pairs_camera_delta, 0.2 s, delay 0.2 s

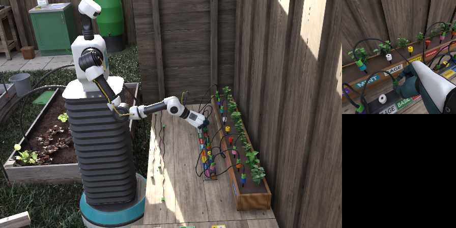R 197 53 1968, 49 38 78, 75 28 -61, 0, tips 18 37 124, 18 58 125, 6 45 63, -10 44 56, -22 42 50. Base. Camera 1066, -6 -88 -47

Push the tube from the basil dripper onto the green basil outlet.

position x=-2 y=+11 z=+5 rotation rx=-1.0 ry=+0.6 rz=-2.2 grip=+1 thumb thumb_x=+3 thumb_y=+25 thumb_z=-11 index index_x=+3 index_y=-25 index_z=-12 middle middle_x=+0 middle_y=+0 middle_z=+0 ring ring_x=+0 ring_y=-1 ring_z=+0 little little_x=+0 little_y=+0 little_z=+0 | base forward=+0 left=+0 turn_left=+0.0
